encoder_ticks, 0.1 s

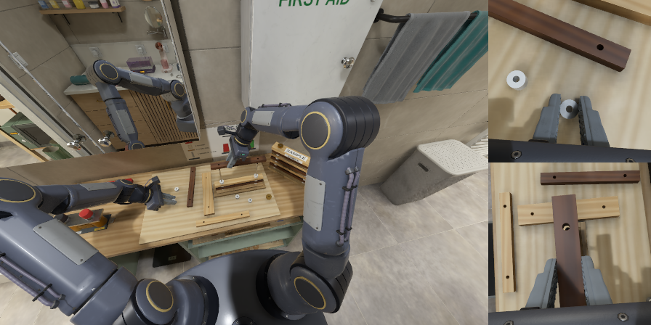R joints -29 35 -22 90 21 58 89, 497 -45 220, 0 42 -91, 100 0 0, 25. L joints 32 45 10 99 16 36 66, 479 245 30, 15 -55 -82, -96 -26 0, 19. Torso joints 513. Base. Camera 49 -15 743, 63 -13 -76, -20 -98 0
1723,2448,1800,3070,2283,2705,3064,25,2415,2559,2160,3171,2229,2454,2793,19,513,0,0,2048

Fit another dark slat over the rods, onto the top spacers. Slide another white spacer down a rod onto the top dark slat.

1725,2453,1801,3069,2284,2701,3062,17,2415,2560,2160,3171,2229,2452,2793,11,513,0,0,2048
